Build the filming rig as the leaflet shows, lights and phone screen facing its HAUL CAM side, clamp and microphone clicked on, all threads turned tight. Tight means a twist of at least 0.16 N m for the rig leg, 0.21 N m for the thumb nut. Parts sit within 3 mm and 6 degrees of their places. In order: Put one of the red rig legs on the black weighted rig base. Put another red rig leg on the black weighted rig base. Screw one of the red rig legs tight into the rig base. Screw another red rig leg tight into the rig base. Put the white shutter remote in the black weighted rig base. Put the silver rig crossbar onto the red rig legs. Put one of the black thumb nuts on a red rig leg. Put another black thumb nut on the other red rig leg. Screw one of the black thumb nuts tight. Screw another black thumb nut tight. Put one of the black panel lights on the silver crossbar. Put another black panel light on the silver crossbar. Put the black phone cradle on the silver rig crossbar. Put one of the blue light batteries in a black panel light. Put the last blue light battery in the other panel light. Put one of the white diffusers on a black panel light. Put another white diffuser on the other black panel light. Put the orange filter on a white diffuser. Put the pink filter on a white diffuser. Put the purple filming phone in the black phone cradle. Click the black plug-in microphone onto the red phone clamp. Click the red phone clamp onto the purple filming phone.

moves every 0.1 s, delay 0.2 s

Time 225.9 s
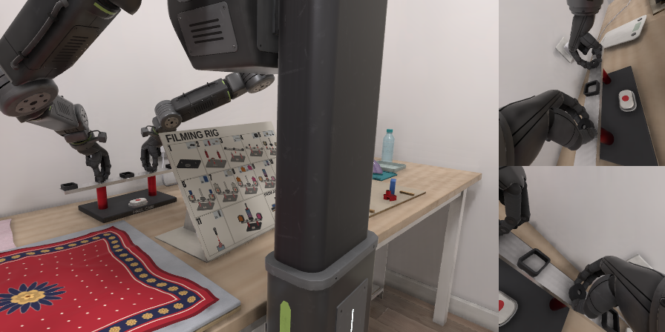C513 R418562516500600500428500569021t508522604i520555605m505556605r491536547l481535543e505487511 L391562484500600500494500400019t520475604i521444605m504444604r491464547l482465543e404497391

R501487499t502499500i500502500m500502500 L501485499t498501500i500498500m500497500
R502474499500500500500t502498500i500503500m500503500 L500470499500499500500t498502500i500497500m500497500
R505460503t503494500i500506500m500505500r500499503l500498502 L499453498500497500500t496507500i500496500m501495500r500501503l500500502
R509450508t503496500m500503500l500499502e513473518 L497442498500494500500t495506500m501497500l500501503
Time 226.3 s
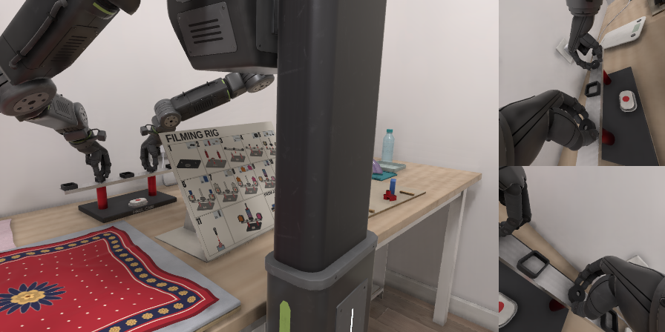C513 R418559516500600500428500569026t508520604i520557605m505559605r491536547l481535543e505486512 L391559484500600500493500400024t519478604i521441605m504441605r491464547l482465543e403496390

R515447515t503498500r501498504l501498504e519469520 L494434498500489500500t495504500i499498500r500502506l501502505
R521448522r500499504l501500503 L491432497500485500500r500500503
R525451526500500499500r500499504l500500502 L489431497500483500500r500500503l500500503
R527454527i499500500r500500504l500500501 L489432497500482500500t499500500l500500501
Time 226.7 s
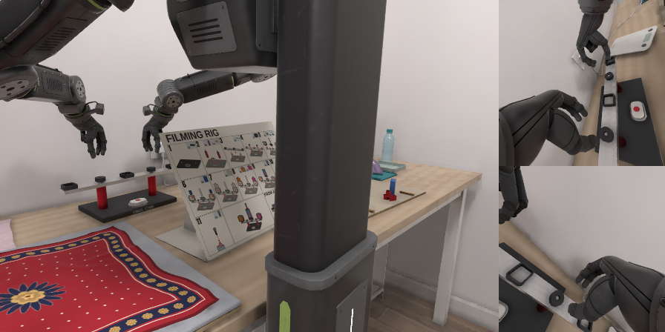C513 R422543520499600500428499569033t512516604i521562605m505562605r492534552l482533547e511477519 L389539483500600500504500400033t514483604i520438605m505438605r491466552l482467547e398488386

R524461524t501500500r500500502l500500501 L488432497500482500500r500500502l500500501
R519469519r500500501l500500501 L489435497500482500500l500500501e489473504
R511481511l500500501 L490443497500484500500
R505490505l500500501 L492455497500487499500r500501501l501500501
